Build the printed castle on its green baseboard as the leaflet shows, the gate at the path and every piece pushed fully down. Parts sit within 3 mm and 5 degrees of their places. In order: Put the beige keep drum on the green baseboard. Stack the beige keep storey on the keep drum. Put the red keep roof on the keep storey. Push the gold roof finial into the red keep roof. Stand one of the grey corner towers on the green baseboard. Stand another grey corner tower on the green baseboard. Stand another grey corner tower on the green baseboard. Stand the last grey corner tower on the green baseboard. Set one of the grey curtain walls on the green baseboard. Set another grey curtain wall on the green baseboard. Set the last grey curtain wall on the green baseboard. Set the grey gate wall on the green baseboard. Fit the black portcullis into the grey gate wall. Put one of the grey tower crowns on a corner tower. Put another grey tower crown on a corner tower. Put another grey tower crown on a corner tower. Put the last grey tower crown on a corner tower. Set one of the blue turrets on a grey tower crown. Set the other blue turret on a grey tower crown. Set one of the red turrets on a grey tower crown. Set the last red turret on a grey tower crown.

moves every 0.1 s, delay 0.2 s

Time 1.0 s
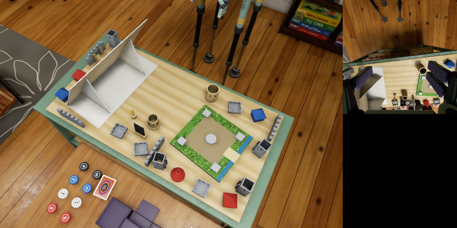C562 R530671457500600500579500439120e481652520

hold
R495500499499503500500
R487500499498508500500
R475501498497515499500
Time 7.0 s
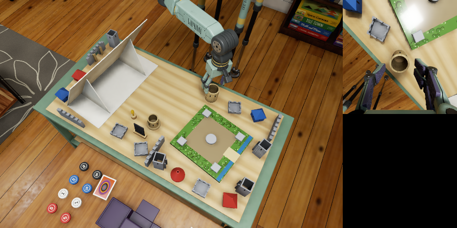C562 R541724403500600500407500462070e495673481

R500500500
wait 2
R500504500
R500509500
R500516500
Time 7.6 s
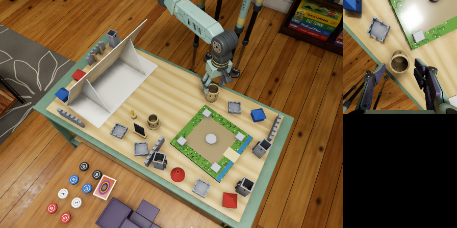C562 R541725403500600500407500462070e495673481

R500521500
R500518500
R500511500
R500505500
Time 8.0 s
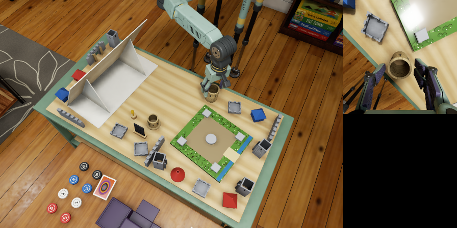C562 R541732403500600500407500462071e494676480

hold
hold
R500500500500500500474
hold
hold
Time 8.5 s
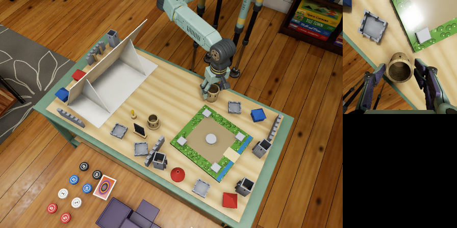C562 R541734403500600500407500462070e493677480

hold
hold
hold
hold
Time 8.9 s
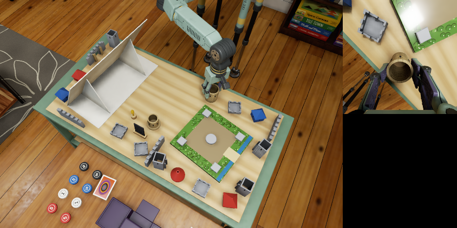C562 R541734403500600500407500462054e493677480

hold
hold
hold
R500494501
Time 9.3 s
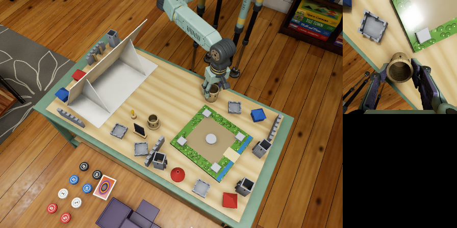C562 R541734403500600500407500462054e493677480

R500487501
R497478503
R493471507
R485474515
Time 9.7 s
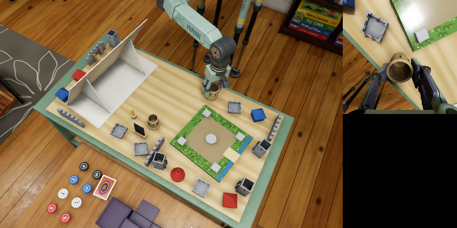C562 R540728404500600500407500462054e493674481

R478482522
R473491525
R474496525
R481498519
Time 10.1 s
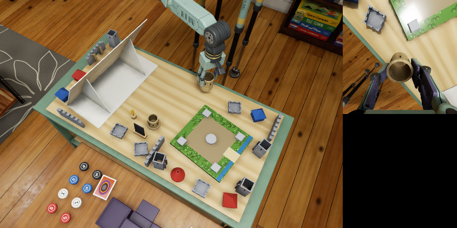C562 R531720413500600499407500462054e486670491

R488499512
R494500506
R498500502
hold
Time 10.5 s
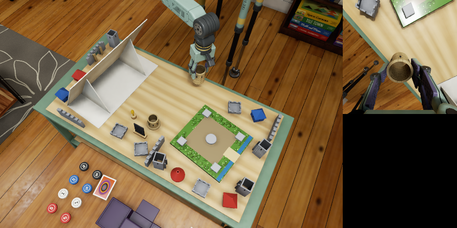C562 R525719419500600500407500462054e482669497

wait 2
B501501500
B503504500
B505509500
B508514500
